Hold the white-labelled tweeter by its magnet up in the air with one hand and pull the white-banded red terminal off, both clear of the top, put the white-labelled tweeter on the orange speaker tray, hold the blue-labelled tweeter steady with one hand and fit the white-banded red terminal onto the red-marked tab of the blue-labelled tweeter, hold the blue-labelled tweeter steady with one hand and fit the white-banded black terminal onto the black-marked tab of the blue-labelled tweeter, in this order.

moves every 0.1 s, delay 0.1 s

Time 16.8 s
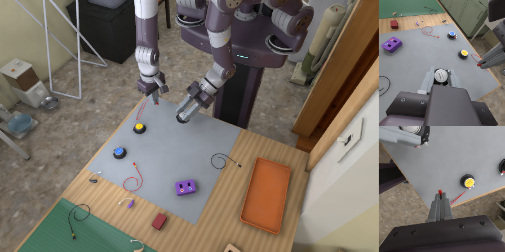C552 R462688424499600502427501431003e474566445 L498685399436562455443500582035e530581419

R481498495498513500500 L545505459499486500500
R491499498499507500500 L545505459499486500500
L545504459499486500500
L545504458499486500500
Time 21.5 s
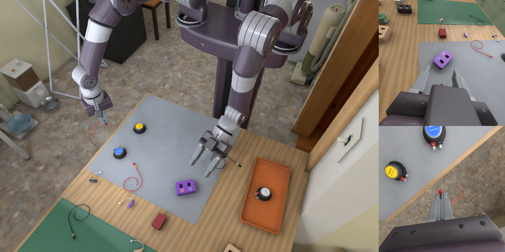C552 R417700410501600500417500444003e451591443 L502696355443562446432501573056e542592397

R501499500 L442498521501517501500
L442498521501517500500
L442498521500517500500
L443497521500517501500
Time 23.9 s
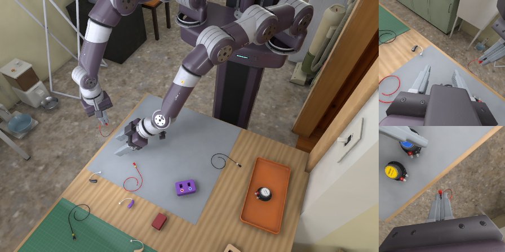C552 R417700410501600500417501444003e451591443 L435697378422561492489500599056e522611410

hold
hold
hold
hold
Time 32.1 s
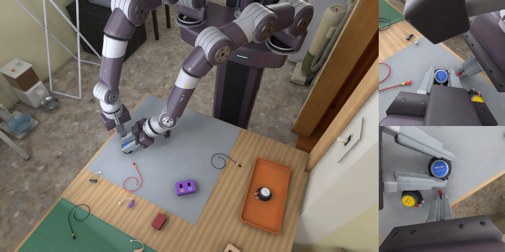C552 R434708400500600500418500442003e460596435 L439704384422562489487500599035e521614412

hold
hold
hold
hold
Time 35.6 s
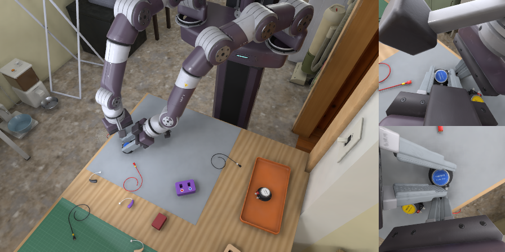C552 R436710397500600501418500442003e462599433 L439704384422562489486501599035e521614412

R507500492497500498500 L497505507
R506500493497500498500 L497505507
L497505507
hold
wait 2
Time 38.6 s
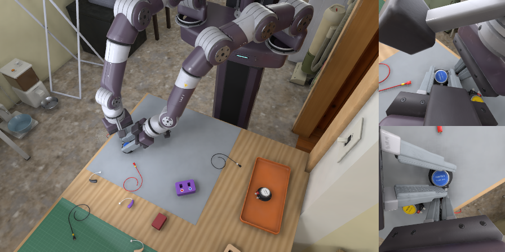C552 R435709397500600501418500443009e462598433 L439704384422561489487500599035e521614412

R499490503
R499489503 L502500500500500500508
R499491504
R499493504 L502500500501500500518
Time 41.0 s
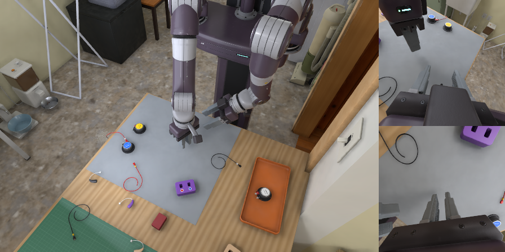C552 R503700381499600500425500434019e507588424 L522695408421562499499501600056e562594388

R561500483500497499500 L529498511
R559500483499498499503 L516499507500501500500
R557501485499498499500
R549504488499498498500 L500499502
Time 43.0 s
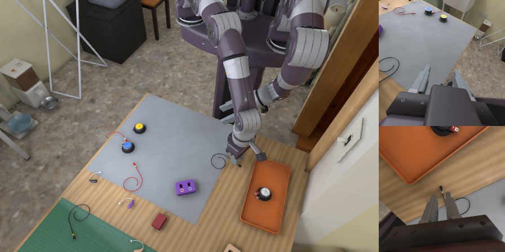C552 R543705369500600500429500430022e528606422 L533695411421562501501500600056e574596385

L499499502
hold
R499499501
R499503500500497500500
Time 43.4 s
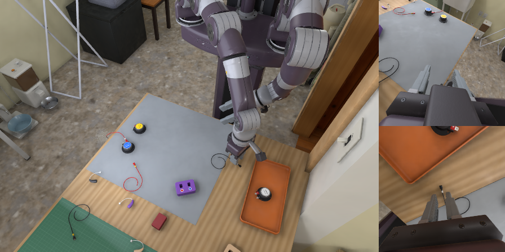C552 R543706369500600500429500430022e528606422 L533695411421562501501500600056e574596385

R499507499500495500500
R499509500499495500500
R499508500499497500500
R500506501
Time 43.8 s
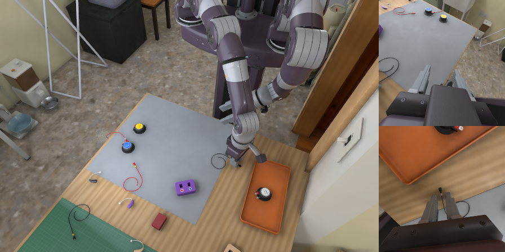C552 R543710368500600500433500425022e528610422 L533695411421562501501500600056e574596385

R500504501
hold
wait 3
R499499502
R499499502500500500478
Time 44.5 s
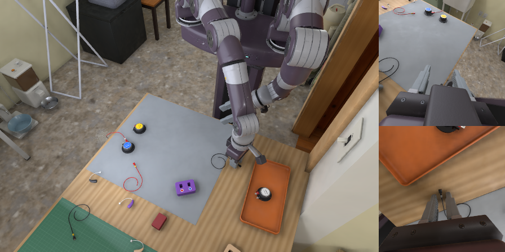C552 R543711368500600500433500425022e528611422 L533695411421562501501500600056e574596385

hold
hold
hold
hold
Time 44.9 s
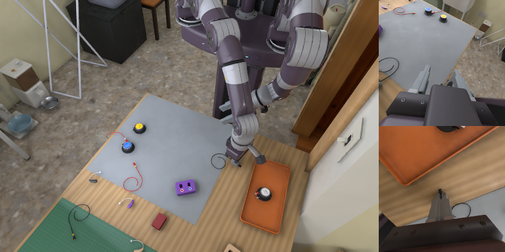C552 R543711368500600500433500425003e528611422 L533695411421562501501500600056e574596385

hold
R499492502
R499485502
R496474501
R490466502
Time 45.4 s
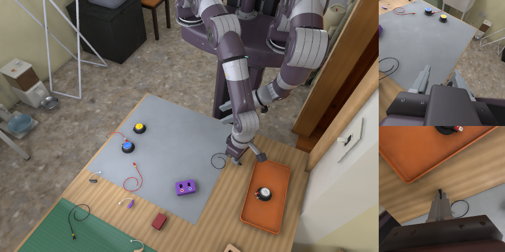C552 R542704368500600500433500425003e527605422 L533695411421562501501500600056e574596385

R479460503
R468457504
R460457506
R455458509
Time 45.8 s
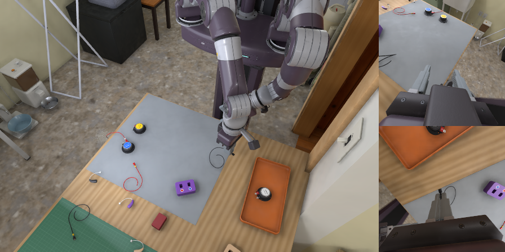C552 R530687370501600499433500425003e519587425 L533695411421562501501500600056e574596385

R451461513
R450464516
R448468519
R447472521501501501500
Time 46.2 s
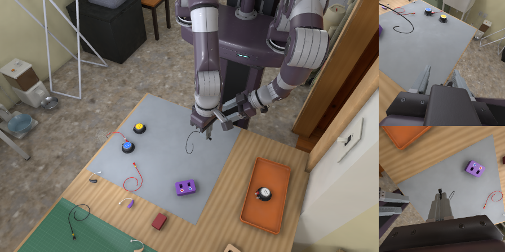C552 R508671376501600499433500425003e507571432 L533695411421562501501500600056e574596385

R445480522501503501500
R443489524501504501500
R442495525501505501500
R441498526500506501500 L497500500
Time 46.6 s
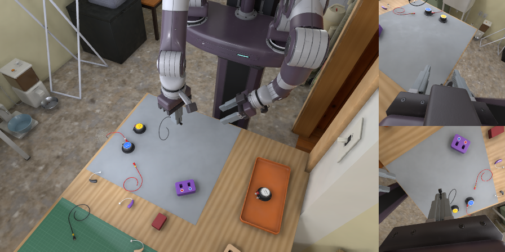C552 R484666386501600500429500430003e494563439 L533695411421562501501500600056e574596385

R441499526500506501500 L489500498
R441499526500505501500 L479499495500499500500
R441500527501505501500 L465499490500498500500
R440500526501506501500 L453500486500498500500
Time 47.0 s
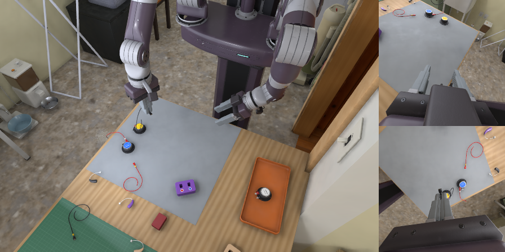C552 R459666398501600500423500436003e480562445 L523695408421562500500500600056e561594388

R441503525500506501500 L446500484499497500500
R445508524500505501500 L444499483499497500500
R450519522 L443499483500497500500
R455530519501502502500 L444499483500497500500
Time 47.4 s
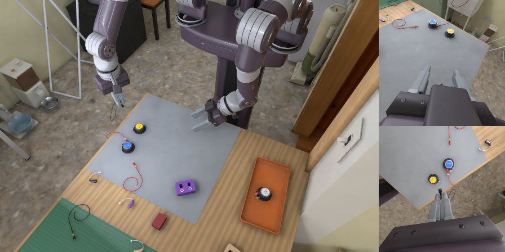C552 R435670408501600500419501441003e467566448 L498695401421562497496499600056e541591399

R461539515 L445499483499497500500
R467544512 L445500482
R477543509 L444499482499498500500
R487539506 L445499482500497500500
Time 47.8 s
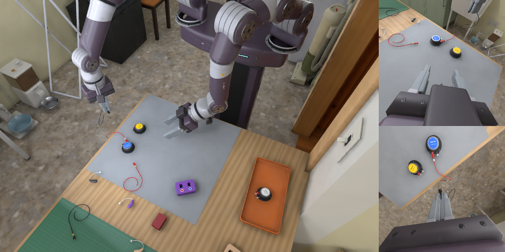C552 R420689413501600501418501442003e455581447 L472695394421562494493500600056e531592407

R495529503 L445498482500496500500
R499518501499500501500 L447499482499497500500
R501508501 L454500485499498500500
L463502487499498500500
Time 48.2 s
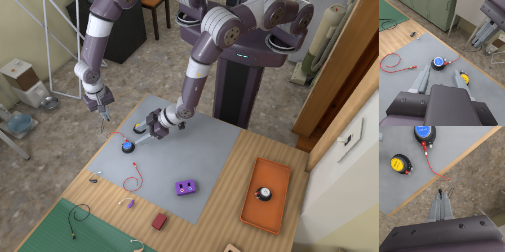C552 R418698414500600500418500442003e452588446 L448696387422562492489499599056e523600411

L478503491499498500500
L491503495
L498501498
hold
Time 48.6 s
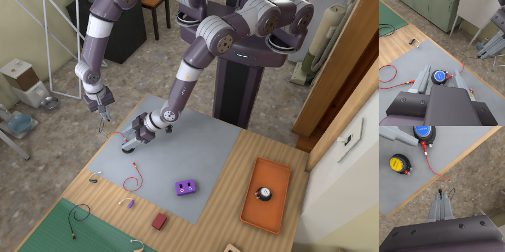C552 R418698414500600500418500442003e452588446 L441697384422562490487500599056e522605412

hold
hold
hold
hold
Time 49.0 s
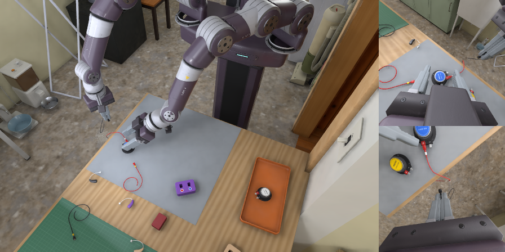C552 R418698414500600500418500442003e452588446 L441697384422562490487500599056e522605412

hold
hold
R502499500
R503499500 L503499500
R503499500
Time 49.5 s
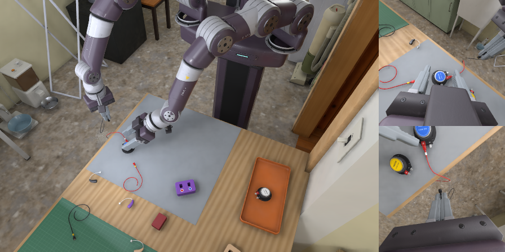C552 R419698414500600500418500442003e453588446 L441697384422562490487500599056e522605412

hold
hold
hold
L499503501500502500500
L497508500500503500497
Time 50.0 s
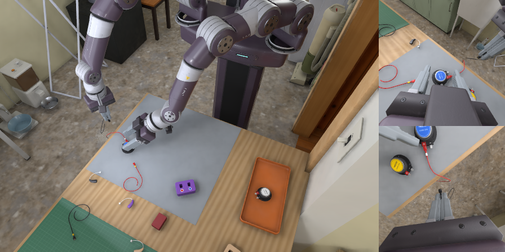C552 R419698414500600500418500442003e453588445 L441697384422562490488500599056e522606411

L498512500500503500500
L499513501
L500510501500501501500
L501506501
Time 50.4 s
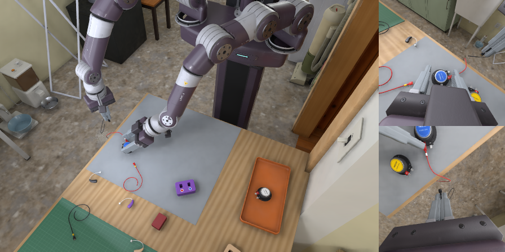C552 R419698414500600500418500442003e453588445 L440703384422562493492500600053e521613411

L502502500
hold
L501499501
L501499501
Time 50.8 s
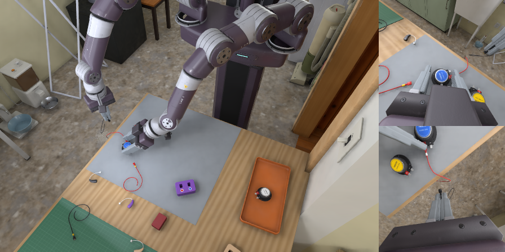C552 R419698414500600500418500442003e453588445 L440704384421562494492500600053e521614411

L501499501500500500460
L502499501500500500460
L502499501500500500462
hold
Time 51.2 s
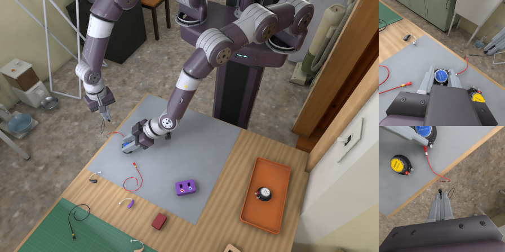C552 R419698414500600500418500442003e453588445 L440704384422562494492500600035e521614411

R502499500
R504501497
R508504493
R514507486500502500500
R518510481
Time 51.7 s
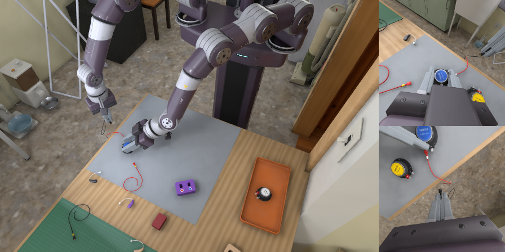C552 R422701410500600501418500443003e454590443 L440704384422562494492500600035e521614411

R519512479499502500500
R519513480499502500500
R516510483
R512508487499501500500
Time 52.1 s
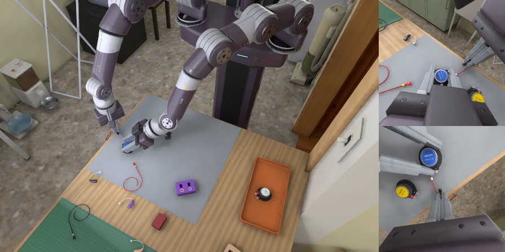C552 R429706401500600500416500445003e458596437 L440704384422562494492500600035e521614411

R508505492
R505503496
R503500498
hold
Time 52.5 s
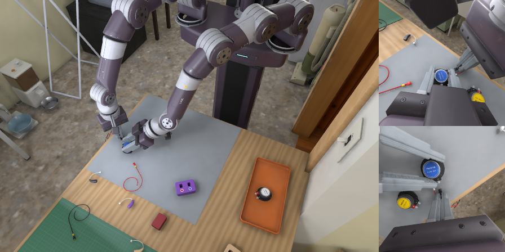C552 R431708399500600500416500446003e460598435 L440704384422562494492500600035e521614411

hold
hold
hold
hold
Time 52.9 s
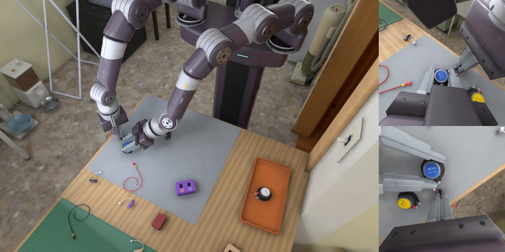C552 R431708399500600500416500446003e460598436 L440704384422562494492500600035e521614411

hold
R502500499501500500500
R502501497
R503501496501499500500
R503501497
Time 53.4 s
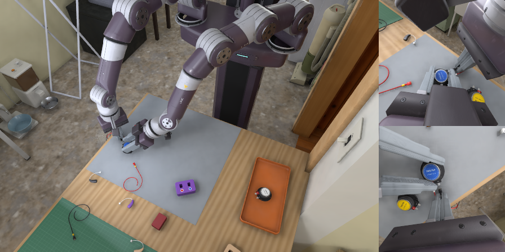C552 R432709397500600501416501446003e460600435 L440704384422562494492500600035e521614411

R502500498
hold
hold
hold
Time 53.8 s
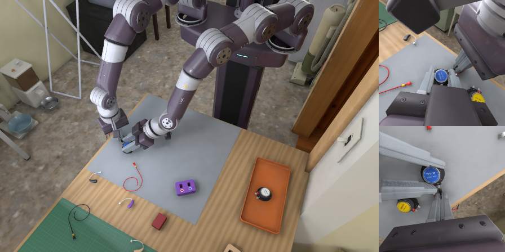C552 R432709397500600501416501445003e460601434 L440704384422562494492500600035e521614411

hold
R502499500
R503499499
R504499498
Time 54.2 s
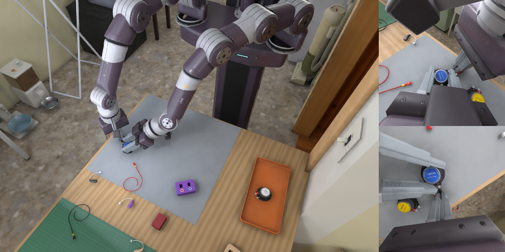C552 R432709396500600501416501445003e460601434 L440704384422562494492500600035e521614411

R504499496 L501499501
R505499495499500500500 L500500502
R506500494498501499500 L499502504
R507500493497501499500 L497503506
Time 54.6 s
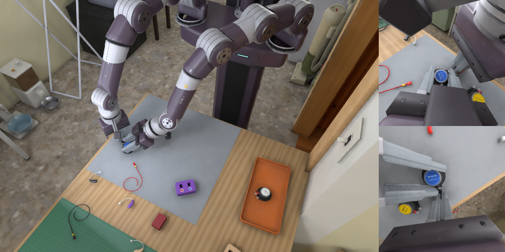C552 R433709395500600501416501446003e461601433 L440704384422562493491500600035e521614411

R507500492496500498500 L496504508
hold
R505499494
hold
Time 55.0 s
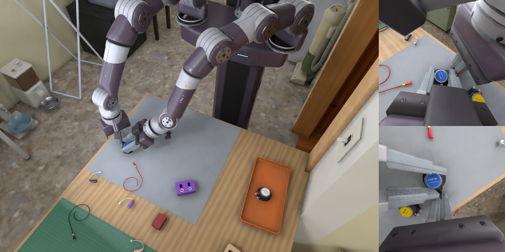C552 R434709394501600499416500446003e461601434 L440704384422562492490501600035e521614411

hold
hold
hold
R506499494499500500500 L496505509
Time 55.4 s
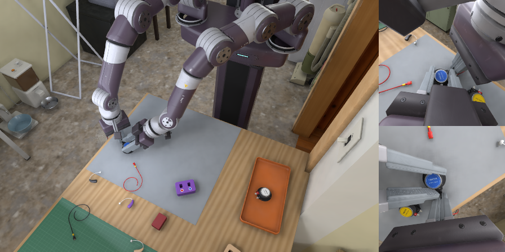C552 R434709394501600499416500446003e461601433 L440704384422562492490501600035e521614411

R506499493500500500500
hold
R506499493
hold
L496505510
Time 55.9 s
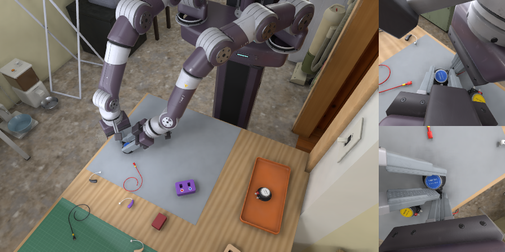C552 R434709394499600501415500447003e462602433 L440705384422562491490502599035e521614411

hold
R505499494 L496505509
R504499496498499499500 L497503508
R502498499 L499502506
R500498502499500499500 L500500504
